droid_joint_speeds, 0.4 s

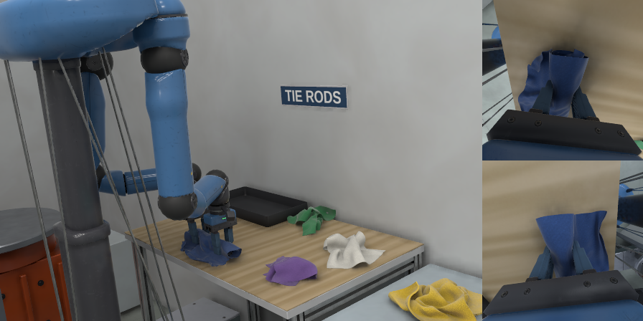R joints -37 -10 101 0 -90 -51, 311 -41 888, 0 0 -100, -100 2 0, 37. L joints -23 -16 106 6 -88 -68, 315 92 891, 0 -10 -99, 100 -3 0, 37. Torso joints 845. Base. Camera -632 -1452 1544, 58 78 -22, 79 -61 -9

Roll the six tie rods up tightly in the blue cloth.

[-0.01, 0.01, 0.03, 0.00, -0.04, 0.01, 0.65, 0.03, 0.00, 0.04, 0.00, -0.04, -0.02, 0.66, 0.000, 0.000, 0.000, 0.000]
